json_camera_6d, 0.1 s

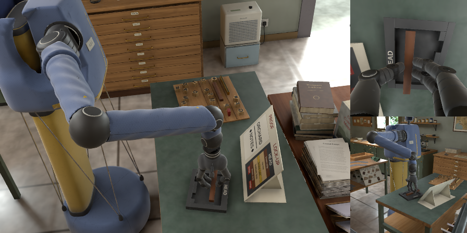R 154 267 1589, 8 72 69, -98 -5 18, 15, tips 0 -20 176, 15 18 178, -15 18 178. Camera 1289, -7 -76 -64
{"arm": {"position": [0.154, 0.267, 1.589], "rotation": [-0.167, 0.689, -0.706, -0.982, -0.055, 0.179], "gripper": 0.015, "thumb": [0.000, -0.020, 0.176], "index": [0.015, 0.018, 0.178], "middle": [-0.015, 0.018, 0.178]}}

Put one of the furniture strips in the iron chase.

{"arm": {"position": [0.154, 0.271, 1.591], "rotation": [-0.167, 0.683, -0.711, -0.982, -0.054, 0.179], "gripper": 0.001, "thumb": [0.000, -0.011, 0.173], "index": [0.015, 0.011, 0.175], "middle": [-0.015, 0.012, 0.175]}}
